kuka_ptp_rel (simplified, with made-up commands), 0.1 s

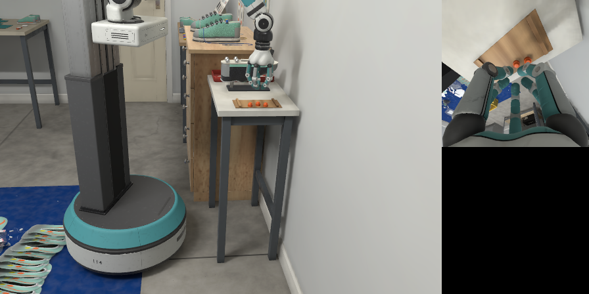R joints -4 46 95 1 38 74, 629 52 911, 0 0 -100, 34 -94 0, 23, tips 0 -20 147, 19 -6 146, 11 16 146, -11 16 146, -19 -6 146. Torso joints 772. Camera 830 -1531 1379, -20 88 -43, 97 23 3

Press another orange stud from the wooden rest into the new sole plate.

PTP_REL {A1 0.13, A2 0.07, A3 -0.07, A4 0.00, A5 0.01, A6 -0.13}
GRIP(23.4)
